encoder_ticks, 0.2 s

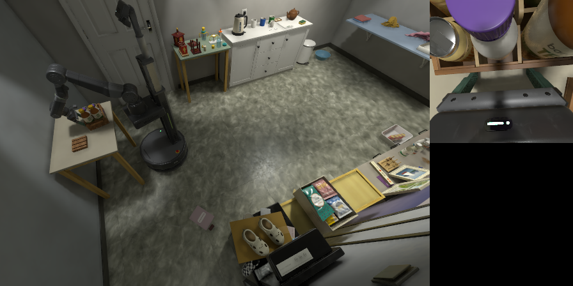R joints 22 62 74 -7 64 -13, 495 -274 796, -35 3 -94, 9 100 0, 110. Torso joints 468. Base. Camera 236 1291 1949, -35 -44 -83, -77 64 -1
2301,2754,2886,1971,2773,1900,110,468,0,0,2048

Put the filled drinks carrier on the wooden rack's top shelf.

2308,2739,2932,1964,2748,1901,110,468,0,0,2048
